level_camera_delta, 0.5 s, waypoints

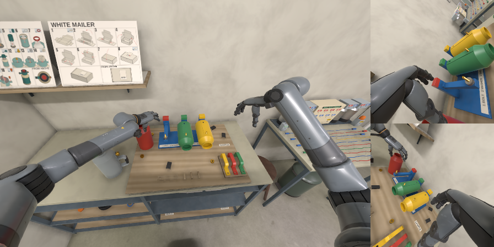R 295 387 480, -1 100 0, -49 0 87, 88, tips 17 -6 124, 28 99 125, 6 99 125, -17 99 122. L -216 538 602, -2 91 42, -66 30 -69, 92, tips 17 7 123, 29 -101 125, 6 -101 125, -17 -101 122. Base. Head -5 41. Camera 795, 0 66 75, 100 0 0

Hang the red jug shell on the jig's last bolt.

R500500500500500500501t500500500i500500500m500500500r500500500 L445493526468442482500t500500500i500500500m500500500r500500500 B500500500 E500500
